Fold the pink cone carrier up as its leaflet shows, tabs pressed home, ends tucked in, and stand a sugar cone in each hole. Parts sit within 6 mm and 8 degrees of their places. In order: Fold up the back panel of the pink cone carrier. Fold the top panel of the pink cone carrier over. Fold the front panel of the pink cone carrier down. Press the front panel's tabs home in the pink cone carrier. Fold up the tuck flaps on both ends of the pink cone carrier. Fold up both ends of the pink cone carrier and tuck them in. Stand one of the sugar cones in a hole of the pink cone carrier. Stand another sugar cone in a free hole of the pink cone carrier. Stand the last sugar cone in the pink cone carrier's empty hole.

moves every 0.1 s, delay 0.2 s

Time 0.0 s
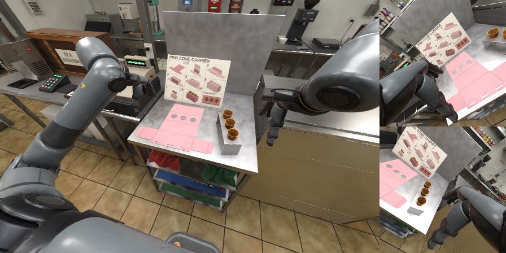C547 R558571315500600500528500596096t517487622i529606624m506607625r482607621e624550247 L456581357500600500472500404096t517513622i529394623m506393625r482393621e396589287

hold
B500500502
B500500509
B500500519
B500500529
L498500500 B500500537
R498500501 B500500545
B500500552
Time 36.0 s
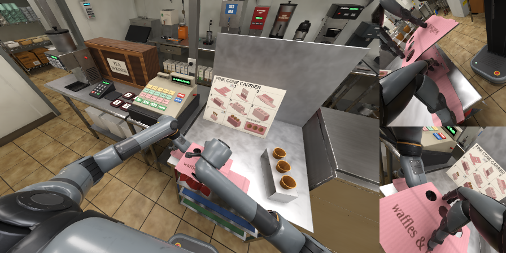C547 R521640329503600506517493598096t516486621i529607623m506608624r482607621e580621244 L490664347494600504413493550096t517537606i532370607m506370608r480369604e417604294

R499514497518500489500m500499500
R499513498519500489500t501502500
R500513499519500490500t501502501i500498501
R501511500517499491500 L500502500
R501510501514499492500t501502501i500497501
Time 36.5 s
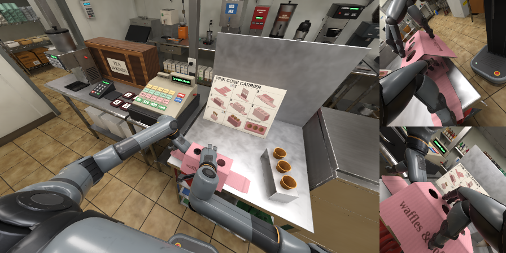C547 R521645328521591536514461591096t516487621i529608623m506607624r482607621e583621240 L490664347495600504413493550096t517537606i532370607m506369607r480369604e417604294

R500507501510499494500
R500505500507499496500i500497501
R500504500i500497501
hold
hold
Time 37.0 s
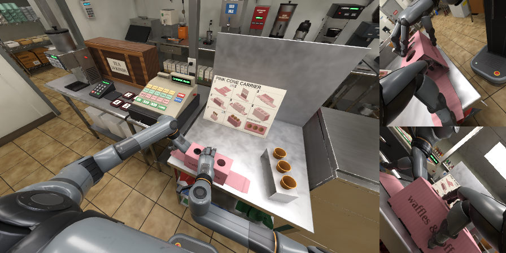C547 R522648329530579553508442581096t517488622i529607623m506607624r482607621e584621239 L490664347495600504414494550096t517537606i532370607m506369608r480369604e417604294

hold
Ri500497501
Lm500508504
Rt500502500i500496501
Rt500503501
hold
Rt500504501
Rt500504501
R501503501500500499500
R501503502 L500503500501500502500
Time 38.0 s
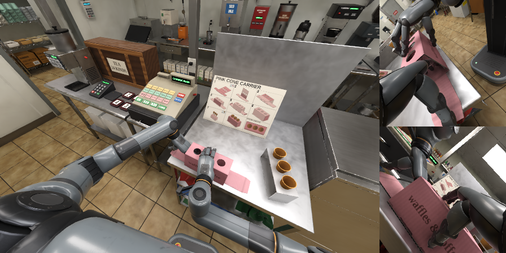C547 R522648329530579554508442581096t517489622i529606623m506607624r482607621e584621239 L490664347495600504413493550096t517537606i532370607m506369608r480369604e417604294

Rt500503501 L499504500500500501500
L499505501499500500500m500507504
L498505501499500500500
L497506501499500499500
R501502501 L497506501499500499500m500505503
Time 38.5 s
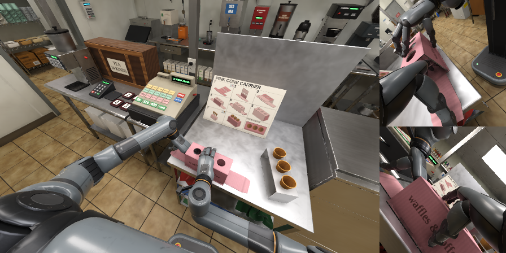C547 R522648330531578554507441581096t517490622i529606624m506607624r482607621e584621240 L490665347498600502413497550096t517537606i532370607m506371608r480369604e417605294

L498505501499500500500
Rt500503500
Lm500505503
Rt500502500i500498500
Lm500504502
Ri500499500
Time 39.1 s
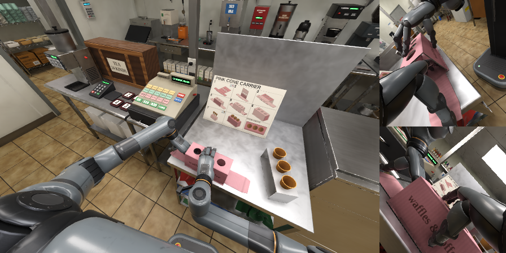C547 R522648330531578554507441581096t517490622i529606623m506607624r482607621e584621240 L490666347501600500413501550096t517537606i532370607m506370608r480369604e417605294

hold
Ri500500499
Ri500501499
Ri500501499 Lm500504502
R500502501i500501499
Ri500501499
R501502501500498500500i500501499
R502502500500495500500i500501499 Lm500503502
R504501500499493500500i500502499
R505502501499492500500e518491501
R505502501500492499500i500502499
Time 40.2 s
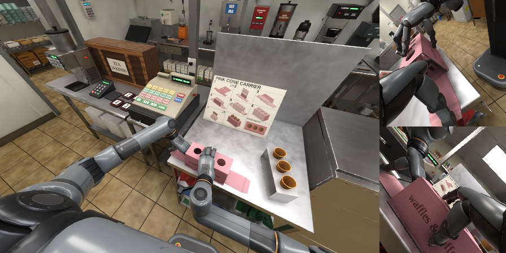C547 R522648329528578555504442581096t518490622i529607623m506607624r482607621e587620239 L490666347501600500413500550096t517537606i532370607m506369607r480369604e417605293

R504501501500492499500
R502501501500494500500
Ri500501499
Ri500501499
Rt498502500i500501499
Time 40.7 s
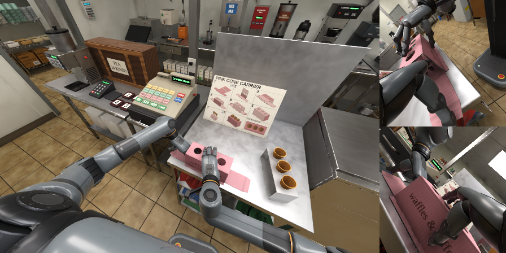C547 R524648330522579558495442581096t518491622i529608623m506607624r482607621e593616239 L490666347501600500413500550096t517537606i532370607m506369607r480369604e417605293

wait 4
Rt498502500
Rt497502501i500502499
Lm500503502
hold
R500501500500502499500t498502500
R498501500500504499500
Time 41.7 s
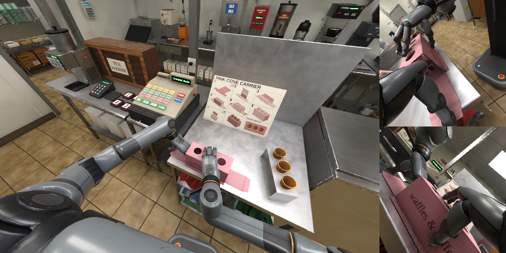C547 R524648330522579558495442581096t517491623i529608622m506607624r482607621e593616239 L490666347501600500413500550096t517537606i532370607m506369607r480369604e417605293

R497500500500505500500
R497500500500505500500i500501499
R498501500499504500500t501497500
Rt501495500
hold
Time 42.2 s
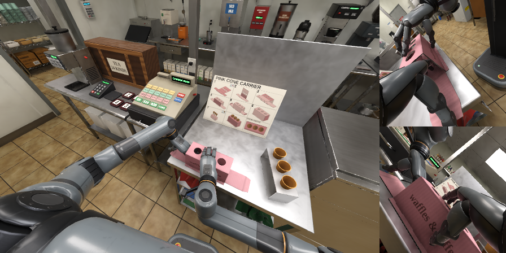C547 R523648329527579556502442581096t516490622i529608623m506607624r482607621e588619239 L490666347501600500413500550096t517537606i532370607m506369607r480369604e417605293

R500501500
hold
R500502500500500500500t501500500
R500504500
R499504500
R499503499i500501499
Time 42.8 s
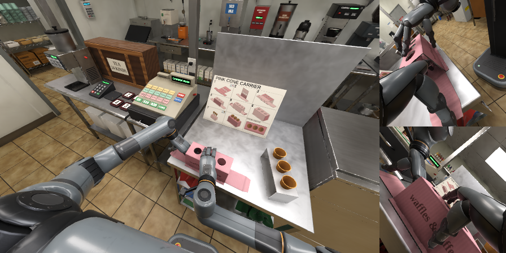C547 R523649329527578556502441581096t517488622i529609622m506607624r482607621e588619239 L490666347501600500413500550096t517537606i532370607m506369607r480369604e417605293

R499503499i500500499
R499503498
R498502498i500499500 Lm500503503
R498502498
Ri500498500
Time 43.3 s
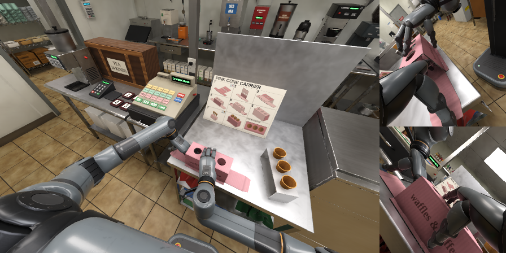C547 R522649329527578556502441581096t517488622i530610622m506608624r482607621e588619239 L490666347501600500413500550096t517537606i532370607m506369607r480369604e417605293

Ri500498500 Lm500503502
Ri500497501
Rm500499501
hold
Ri500497501
Ri500497501
Ri500496501 Lm500503501
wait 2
Rm500499500
hold
Ri500496501
R500504499m500499500
R500507499
R499508499
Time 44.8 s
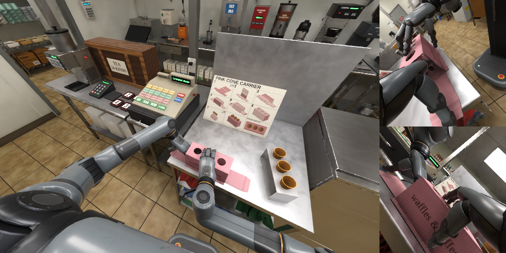C547 R522649328527578556502441581096t517487622i529609622m506607625r482607621e587619238 L490666347501600500413500550096t517537606i532370607m506369607r480369604e417605293

R499508498i499495502m500498500
R498507498i499494502
R498506497i499493502 Lm500503503
R498506497i499492503m500496501
R498506496i499491503m500495501
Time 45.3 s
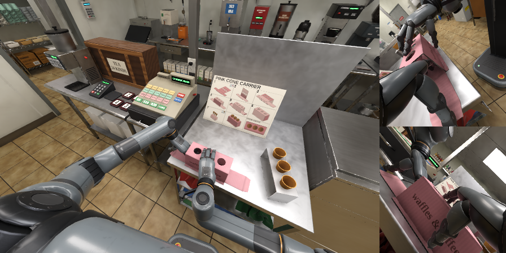C547 R522650328527577557503440580096t517487622i530611621m506609624r482607621e587620238 L490666347500600500413500550096t517537606i532370607m506369607r480369604e417605293

R498506497i499490503
Rm500494501 Lm500503502
Ri499489503
Rm500494501
Ri499489504
R499507498i499488504m500494501
hold
Rm500494501
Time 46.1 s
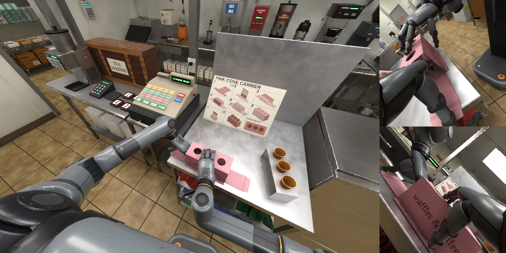C547 R521650327527577558503440580096t517488622i529610622m506607624r482607621e587620238 L490666347501600500413500550096t517537606i532370607m506369607r480369604e417605293

R499507498i499488504m500494501
Ri499487504 Lm500503501
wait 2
R500501499i499487504
R501496501e504497504
R502497503m500496501
R504500505498499499500m500502500
R505503506i500496501m500504500 L499501500501500503500m500503503
R507504506i500499500m500505499 L500500500502500504500
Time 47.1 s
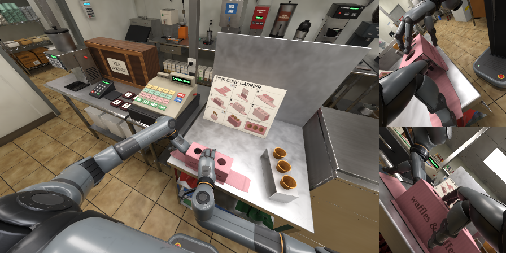C547 R522647328527578557502441580096t517488622i529601625m506602625r482607621e588619239 L490666347500600500413500550096t517537606i532370607m506369607r480369604e417605293

R506505505i500501499 L500500500502501505500
Ri500502499 L500500500502501505500
Ri500503498 L500500499502500505500
Ri500504498 L500500499502500505500
Ri500504498 L500500500503500505500i500500499
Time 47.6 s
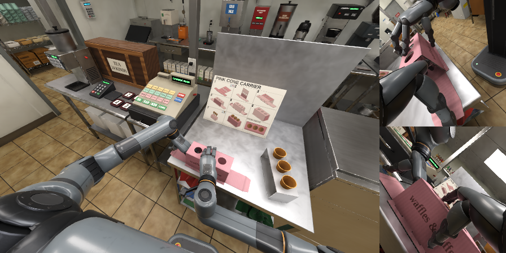C547 R523648330526578557501441581096t517487622i529603624m506607624r482607621e589618239 L490664347495600503414494550096t517537606i532370607m506369607r480369604e417604294

Ri500504498 L500499499503500506500
Ri500504498 L501499499503501506500m500506503
Ri500504498 L501499499503501506500
Rt500501500i500504497 Lm500508504
R500502501
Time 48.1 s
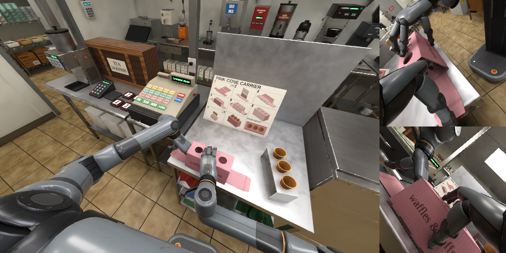C547 R523648330527578556501441581096t517487622i529606623m506607624r482607621e589618239 L490663347490599506414488550096t517537606i532370606m506366606r480369604e417603295

Ri500504497 Lm500508504
Rt500501500 Li500500501m500508505
Lm500509505
Ri500503498
Rt500501500i500503498 Lm500509505
Rt500502500
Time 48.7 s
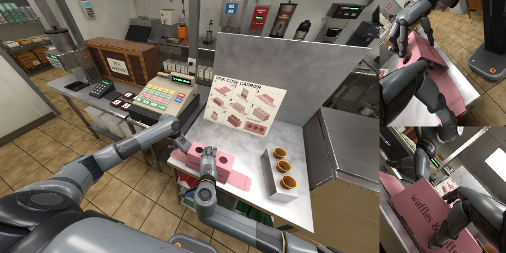C547 R523648330527578556501442581096t517487621i529608622m506607624r482607621e589618239 L490663347489599506414487550096t517537606i532370607m506368607r480369604e417603295

hold
Rt501503501 Lm500509505
Rt501503501
Rt501505501
Rt501504501
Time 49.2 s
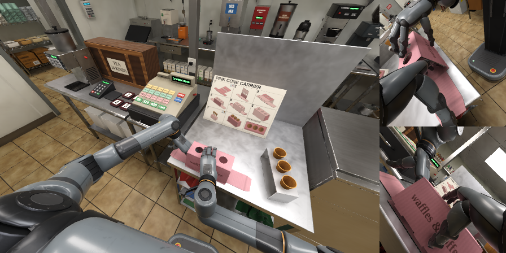C547 R523648330527578556501442581096t517489622i529609622m506607624r482607621e589618239 L490663347489599506414488550096t517537606i532370607m506369607r480369604e417603295

hold
Rt500501500 Li500500499
hold
Ri500502498
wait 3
Ri500502498
Ri500501498
Li500500501
Ri500500499 Lm500508504
